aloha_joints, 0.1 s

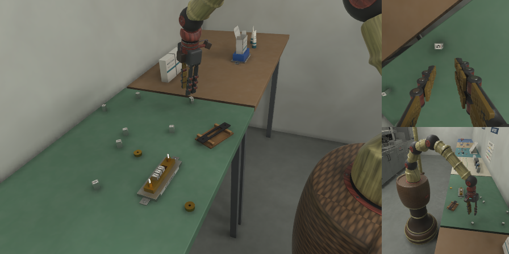R joints 9 36 25 65 1 42 -91, 787 -112 104, 19 -2 -98, -97 15 -19, 36. Torso joints 259. Base. Camera 5 574 618, 62 -54 -57, -69 -72 -7
[0.154, 0.629, 0.439, 1.138, 0.021, 0.734, -1.585, 0.27, 0.259, 0.000, 0.000, 0.000]

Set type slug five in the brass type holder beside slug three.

[0.191, 0.844, 0.320, 0.921, 0.003, 0.981, -1.575, 0.27, 0.259, 0.000, 0.000, 0.000]
